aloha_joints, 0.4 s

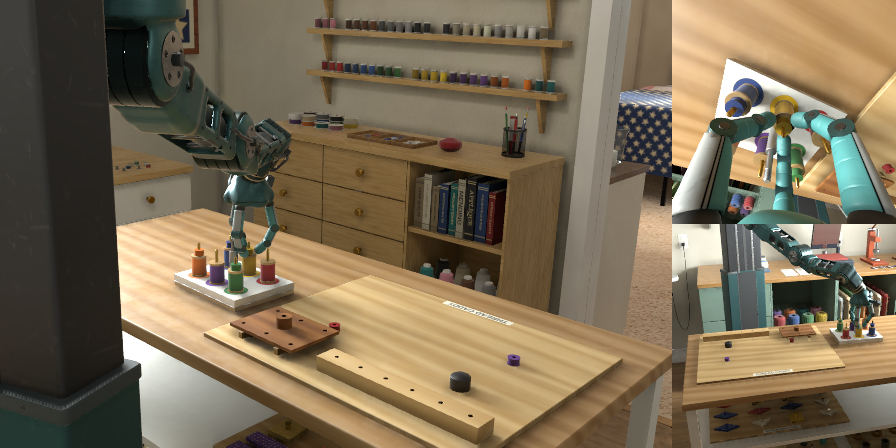R joints -13 59 29 34 -65 121, 667 196 924, 0 1 -100, -43 -90 -1, 23, tips 0 -20 152, 16 9 151, -18 10 152. Torso joints 706. Base. Camera -633 -582 1404, 88 39 -27, 42 -91 2
[-0.229, 1.035, 0.508, 0.598, -1.134, 2.106, 0.16, 0.000, -0.020, 0.152, 0.016, 0.009, 0.151, -0.018, 0.010, 0.152, 0.706, 0.000, 0.000, 0.000]

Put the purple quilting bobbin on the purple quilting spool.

[-0.195, 0.974, 0.876, 0.543, -1.386, 2.286, 0.19, 0.000, -0.023, 0.153, 0.021, 0.012, 0.153, -0.020, 0.011, 0.153, 0.706, 0.000, 0.000, 0.000]
